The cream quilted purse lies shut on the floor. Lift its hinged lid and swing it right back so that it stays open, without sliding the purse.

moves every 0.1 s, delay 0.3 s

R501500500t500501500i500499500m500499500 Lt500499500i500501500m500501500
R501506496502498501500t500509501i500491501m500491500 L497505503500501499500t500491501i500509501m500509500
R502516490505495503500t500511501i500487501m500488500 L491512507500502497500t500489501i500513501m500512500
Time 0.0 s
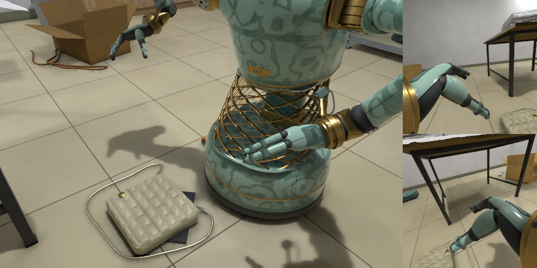C535 R448580460494561421401504511081t513490603i518589604m503590605e457511471 L529590360425562524556541572081t513510603i518411604m503411605e585528342

R503527484508493505500t500514501i500486501m500488500 L485520510500504494500t500486501i500514501m500512500
R504535480511490507500t500512500i500488500m500488500 L480527513499506491500t500488500i500512500m500512500
R505539479513489507500t500512500i500490500m500488500 L478531515499506490500t500488500i500510500m500512500
R505540479513489507500t500505500i500497500m500498500 L479532516500506490500t500494500i500503500m500503500
R504540479513489508500t501519498i500488499m500493499 L479532515500506490500t501480498i500512499m500507499
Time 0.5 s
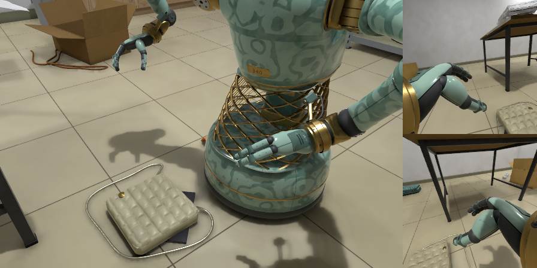C535 R449589455497567426400498502061t513502605i518575606m503577605e456514473 L524597363430567527562537569061t513498605i518425606m503423605e580531342

R504540480513488508500t500504500i500497500m500498500 L479533514500507490500t500497500i500503500m500502500
R504540482514488507500t501516497i500488498m500492499 L480533514500507490500t501484497i500512498m500508499
R504540483514488507500t500494500i500504500m500499500 L481534513499507490500t499507500i500496500m500501500
R504539484513488508500 L482535512499507490500
R503539484513489508500 L483535512500507489500
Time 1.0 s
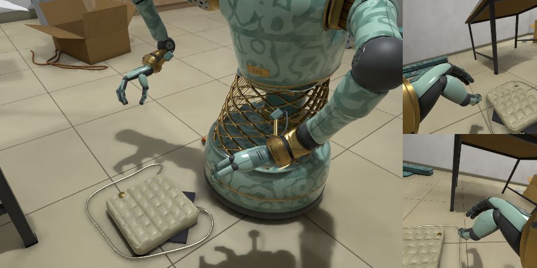C535 R452612444500583444403486479035t513518604i518563605m503567605e456529482 L513615372448578534576524560034t513482604i518437605m504433605e563540344

R503538486512489507500e519542510 L484534511500506489500
R503535488511490506500e517538502 L486531509499506490500
R503530490510491506500e516532500 L489527507499505492500
R503524493508493505500e515526499 L492522505499504494500
R501515496505495503500e510516499 L495514503500503496500
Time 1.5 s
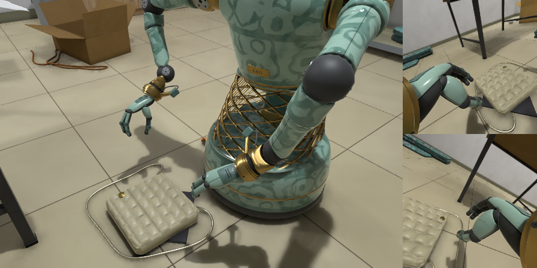C535 R453634436498593464412481456041t513513604i518566605m503566605e465551492 L503634378469587539586508550041t512487604i518434605m503434605e550550353

R501505498
L500501500
hold
hold
hold
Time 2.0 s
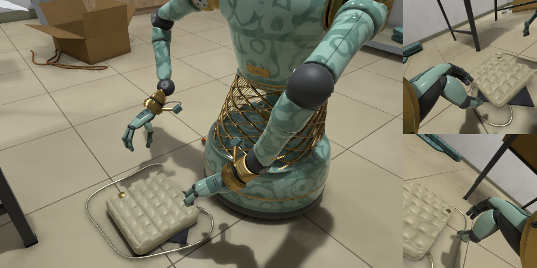C535 R454643433495596474418481447041t513513604i518566605m503566605e472562491 L501642380479589540589501545041t512488604i518434605m503434605e546555358

R500501500
R500505500e500506500 L500505500e499505501
R500513500e500514500 L500513500e499513501
R500520500e501521500 L501521500e500520501
R501525500e502525499 L501525500e501525502
R501524501e502524499 L500524500e501524501
R500521500e501522499 L500522500e500522501
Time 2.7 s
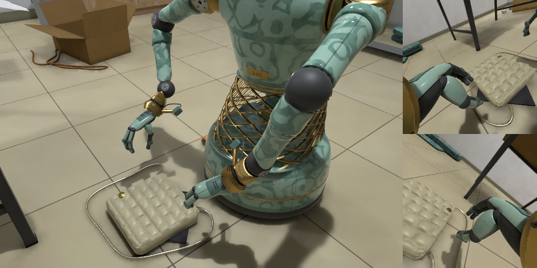C535 R454646433495596474418481447041t513513604i518566605m503566605e472565491 L500645380479589540589501545041t512488604i518434605m503434605e546558358

R500519500e499520500 L500519500e500519500
R500518500e499519500 L500518500e499518499
R500515500e497516501 L500515500e499515498
Re497509501 L500508500e499508498
Le500502499
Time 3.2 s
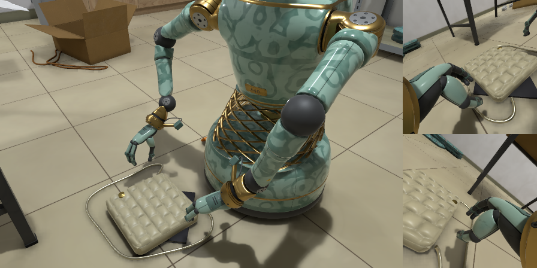C535 R454658433495596474418481447041t513513604i518566605m503566605e472578491 L501658380479589540589501545041t512488604i518434605m503434605e546571359

hold
hold
R500501500
R500502500 L500501500
R500512498 L498512501499500500500
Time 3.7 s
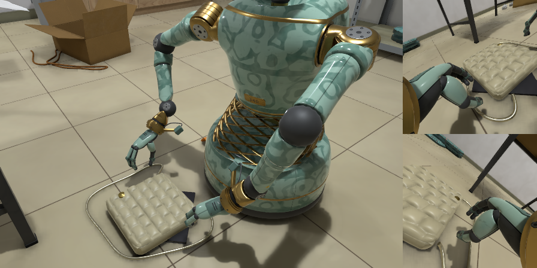C535 R454662433495596474418481447041t513513604i518566605m503566605e472582491 L500662380479589540589501545041t512488604i518434605m503434605e546574358

R501525495500501501500e519527495 L495525502
R503525493e520528493 L494526504
R506517492 L495518506
R507509492 L495509507
R507504492 L495504507
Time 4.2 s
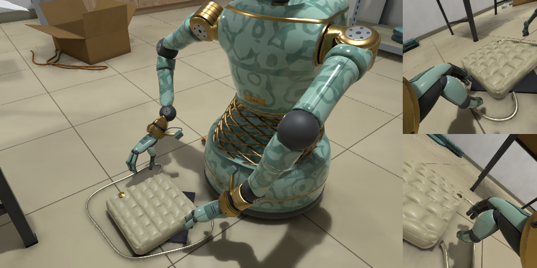C535 R454668432495596474417481447041t513513604i518566605m503566605e475588490 L499667381479589539589501545041t512488604i518434605m503434605e546580361

R507501493501501500500 L495501507
R506500494 L496500507
R507500493500501500500 L497500508
R508500492t503499501 L497500510
R508500493499500499500
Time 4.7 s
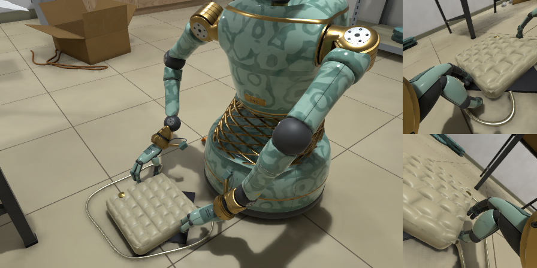C535 R457673428494597475417481448041t512513604i518566605m503566605e480594487 L497673384479590539589501545041t512488604i517434605m503434605e545585366

Rt507498501i504499500 L497501508501502500500i504497501
Rt509497501 Li505496501
Rt511497501
Rt512497501i505498500 Li506494501
R506500495498499500500t513494501i504500501m500502501 Li507494501
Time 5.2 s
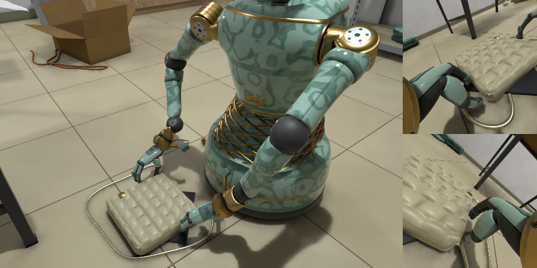C535 R458673427493597475416481450040t506514604i514567605m503566605e480595487 L496672385478590538589502546040t512488604i514437604m503434605e544585366

R506499495497499502500t514494501i505501501 L498501508i507493502
R506499495496499504500t514493500m500502500 Li508493502
R506498495494500506500t515494500i505501500 L498500508i508493502
R506498495493500507500t515494500i506502500 Li509493501
R506498495493499508500t515495500 Li509493501
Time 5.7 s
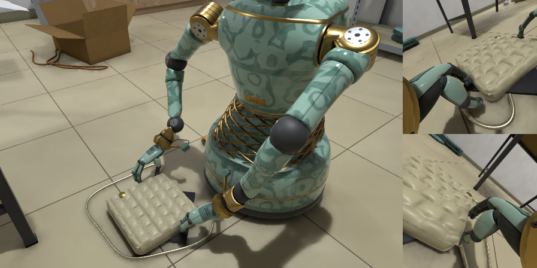C535 R458673428491596474416478450043t508512604i515567606m503568606e481595487 L496673384478590538588502547040t512488604i514436605m503434605e544585366

R506498494494499507500t515496500i506503500 Li510494500
Rt515496500i507504500
R506499493497499501500t515497500 Li510494500
Ri507504500 Li510493501
Rt515497500i507504500 Li511493501
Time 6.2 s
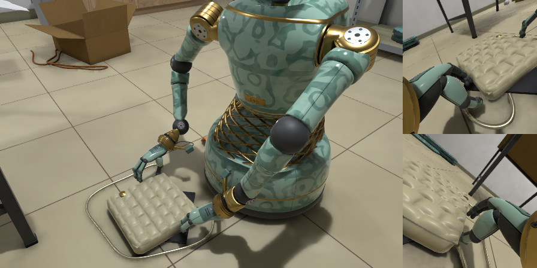C535 R458672428480592467420465452046t511509604i517566605m503569605e485597488 L496673384479590538588501547041t512488604i515434605m503434605e545585366

R506499493497497503500t516493499i508509499m500503500 Lt501503500i512490500m500497500
R506498494496493508500i508510499 Li512489500
R505497495497490512500t515492499i508510499m500503500 L497500509i513489500
R505496497498487513500t514492499 L497499508i513489500
R504495497502488511500t511492499i508508499 L497499506
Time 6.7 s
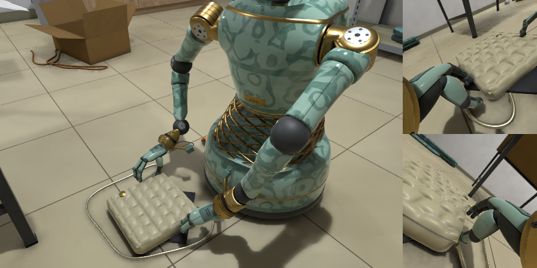C535 R458672428477591465422462450048t513509604i518568605m503570605e485597487 L497673384479590538588501547043t513489604i517434605m503433605e545585366

R503492497508492507500t508492500i508508500 L497499505i512489500
R503489497509496502500t506493500 L497498505i511488500
R504487496505499498500t500493500i508509500 L498498504
R505488496502500497500t497492499
Rt496492499i507509499 Li509490499
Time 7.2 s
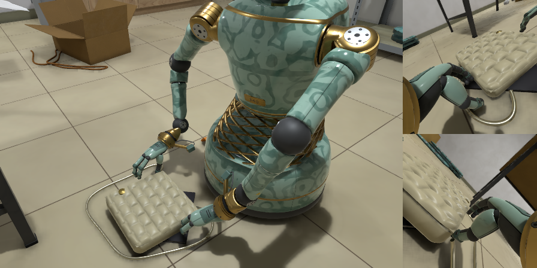C535 R456669429467589467438454437052t524507604i518571605m503572605e484596488 L497673383479590538589501547046t513491604i520432606m503431605e545585366

Rt495492499i507509499 Li508491498
R504500497500498500500t496491499 L497498504i507491498
Rt495491500 Li506490499
Rt493490500i506509500 Li505490499
R504501497500497499500t492490500 Li504489499
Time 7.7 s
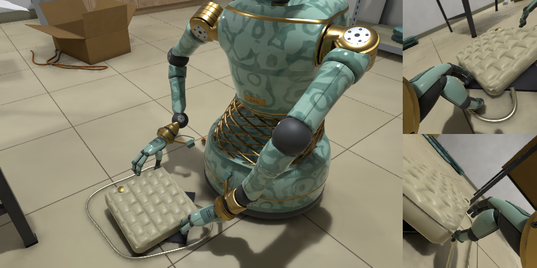C535 R457665429469591471435458437052t521508604i519572605m503572605e482593491 L497673383479590539589501546047t513491604i522431606m503431605e545585365

R503506499501496496500t490490499
R502510500501497494500t490490499i505508499 Li503490500
R502512500501499493500t493498500i501500500m500499500 Li503490500
R502511500502500493500t496500500i501498500 Li502491500
R502509499502500493500i501498500 Li502492500
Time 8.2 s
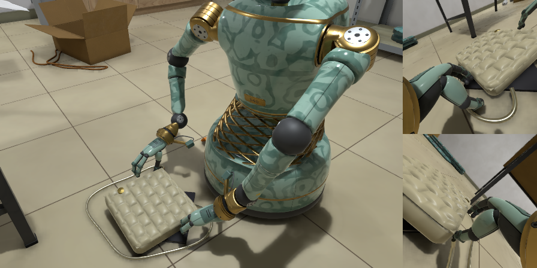C535 R457667429473592471434460436053t517508605i518574606m503572605e482593491 L497673384480590539589501545048t513491604i521430605m503431605e545585365

R501506499501501493500 L499499501i501495500
R498503499498503494500 L500499500i501497500
R495502500496503494500 L501500498i500498500
R494502503498503492500 L503500496i500501500
R494501504500503491500 L504499496i499504500
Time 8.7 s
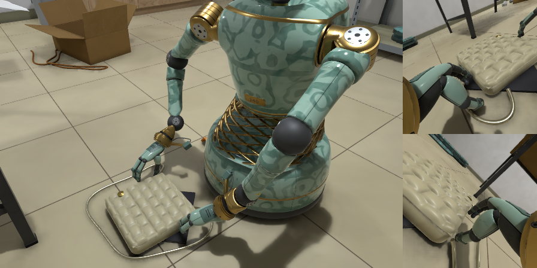C535 R457672430483595473427470439052t513507605i516572605m503571605e482594489 L497673384479590539589501545050t513491604i520425606m503431605e545585365

L502499498i498506500
Rt500498499m500501500 L501500499i498506500
Rt500500499i500499500m501500500
Rt500499500i500501500m500501500
R500500500499500499500t500505500i500496500m500495500 L499500500t500499500
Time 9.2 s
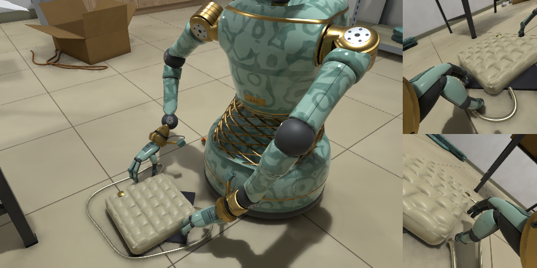C535 R455673431493596471421477443052t513507605i518572606m503571605e479593489 L498673382479590539590501545049t513491604i519428606m503431605e546585364

R500501500495501497500 L498499499500501500500t500497500m500501500
R501501500492502495500i500496500 L497499498500502500500t500498500i500501499
R502501500491502494500m500499500 L496499498500503500500t500497500
R502501500492502495500t500502500i500498500m500499500 L496500499t500497500i500502500m500501500
R502500498495502497500t500501500i500499500 L497500500t500499500m500500501
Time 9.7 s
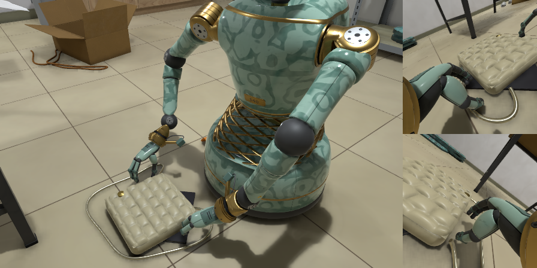C535 R455673430496594467419477445045t513510605i518568606m504568605e480593489 L497672382480590540590501544046t513490604i518431606m503431605e546585364

R502499497498502499500t500502500i500498500m500499500 L497500502t500498500i500502500m500501500
R503499496t500501500i500499500 L497499503t499500500i500501500
R505500495 L497499505
R506500494501501500500 L498500507m500501500
R507500493t500499500i501501500 L498500509
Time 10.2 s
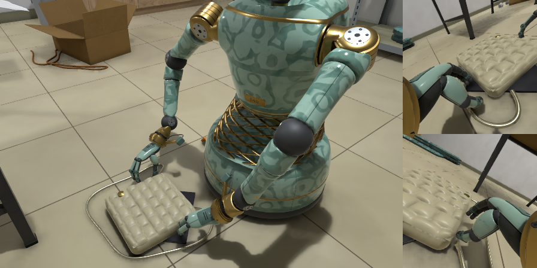C535 R456673429500591458416477450041t513512605i518566606m504566605e481594488 L495672382481590540591501542041t513487604i518433605m503432605e546585365

R509500491500500500500t502499500 L498501511
R509500491t504498500i502500500 L498501512
Ri504499500 L497501511501502501500i504496501
Rt507496501i505498500 Li506494501
Ri506497500 Li507492502
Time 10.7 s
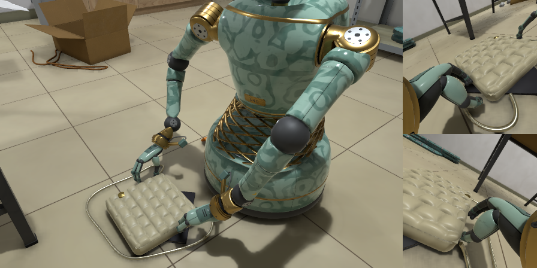C535 R458673427498591459415477452040t507515604i514568605m503566605e482595488 L495672384480590539590501543039t512487604i514438604m503433605e545585366

Rt509495501 Li507492502
R507500494498499500500t513492501i505499500m500502500 Li508490502
R508500493497499501500t515491501
R508499493496500503500t516491501i506499500 L496500511i508489502
R508499493495499505500t518490501 Li509488502
R508498493494499507500t520491501 Li510487502
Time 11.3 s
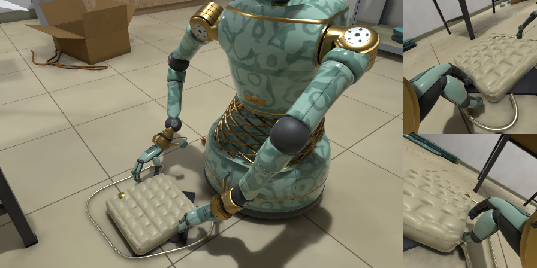C535 R458673427497591459415476453041t505515603i514568605m503567605e483595488 L495672384480590539590502543038t512487604i515439604m503433605e545585366

R508498493493498508500t521491501i507499501 Li511486501
R508498492493498506500t522492501 Li511486501
R508498491495499503500t523493500i508501501 Li511485501
Rt524495499i508501500 Li512485501
Rt524496499i509502500 Li513485501
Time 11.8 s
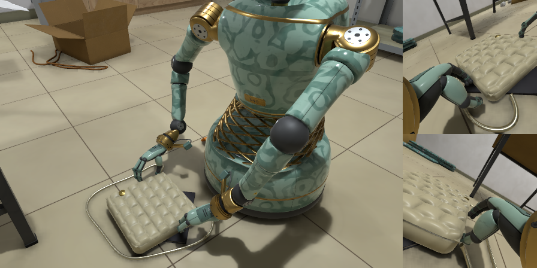C535 R458672428487587453419463455045t507510604i515567605m503568605e485597488 L495672383479590538590502544039t512487604i515438605m503433605e544585366

Rt524496499i509503500
Rt524497499i510503500 Li514488500
Rt523498499
R507500489497498500500i511504500 Li516493500
Rt520499498 Li517496500
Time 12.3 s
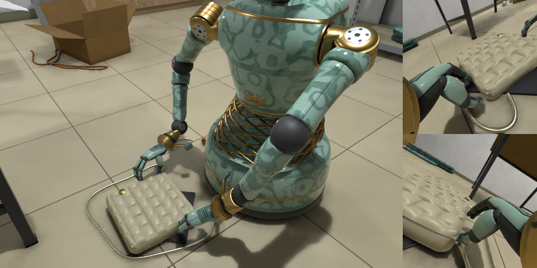C535 R458672428485587452419461456047t511508604i516566605m503568605e486598487 L495672383479590538589502545043t512487604i515430606m503433605e545585366

R507499490 Li520502500
Rt517500498i509505500 Li521511502
Rt515501499i508506501 Li522514502
Li522517503
Rt513502499i508507501 Li521520502
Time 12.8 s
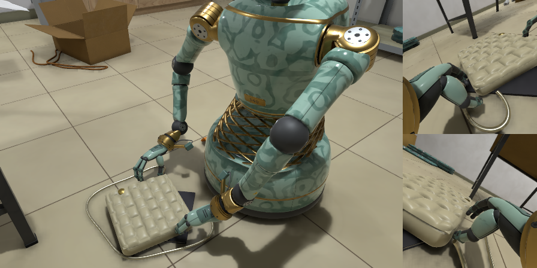C535 R458672428484586451419461456047t519507604i519566605m503568605e486598487 L495673383478590537588502547051t512487604i509414603m502433605e544585366

Rt512502499i507507500 Li520521502
Rt511502499i507508500 Li519523502
Rt510502499 Li519522502m501500500
Rt509501499i506507500 Li518523501
Rt508501500i506507500 Li517524500
Rt508500500 L498500515502507500500i517521500m500497500
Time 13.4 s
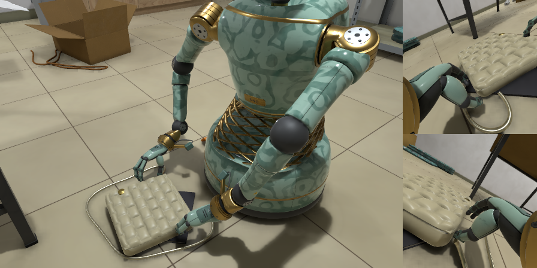C535 R458672428485586451419461456046t518509605i519567606m503568605e486598487 L495672383478590537588502547048t512487604i510419603m502435605e544585366

Li515520499
Rt513497500 L496500514i511514499
Ri507503500 Li507505500
Rt519494501i506503500 Li505496502m501500500
Rt520495501i506502500 Li506489504
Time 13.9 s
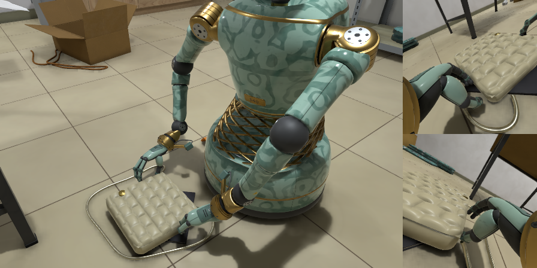C535 R458672428485586452419461456043t507514604i518571606m503568605e486598487 L495673383480590538589502545034t512487604i517447603m502434605e544585366

Rt521495501i505502499 Li508481507
Rt522496500 Li508473509
Rt523496500i504501499 Li508469509
Rt524496500i504501500 Li508466508
Rt525496500
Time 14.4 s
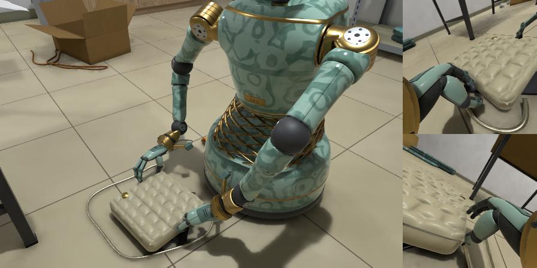C535 R458672428485586451420461455045t505512604i519570606m503568605e486598487 L495672384479590540590502543026t512487604i518465597m503433605e545585366

Rt526497500i505500500 Li506472504
Rt527497500 Li506471503
Rt527497500i505499501 Li506472502
Rt527497500 Li506475501
Ri505498501 Li507473500
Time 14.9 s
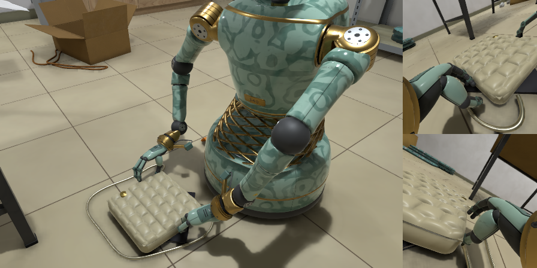C535 R458672428484586451420460455046t506511603i518571605m503568605e486598487 L495673384480590539590501543033t512487604i518450602m503433605e545585366

Ri506498500 Li508476499
Rt514499500i504500500 Li511479499
Rt502502500i502500500m500499500 Li514487498
Rt498503499i502500500 Li517497501
Rt498502499 Li518504503
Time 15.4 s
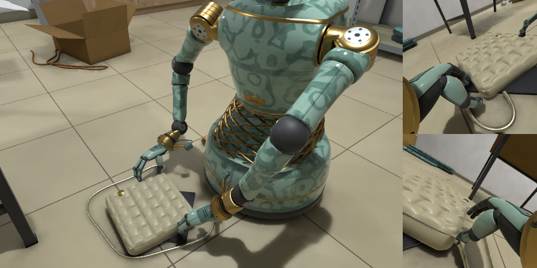C535 R458672428484586451420460456047t513509605i516569605m503568605e486598487 L495672383480590538590501545048t512487604i511422603m503433605e544585366

Ri505497501 Li519509504
Li519512504
Li519514505
Li519516504
Li519518504
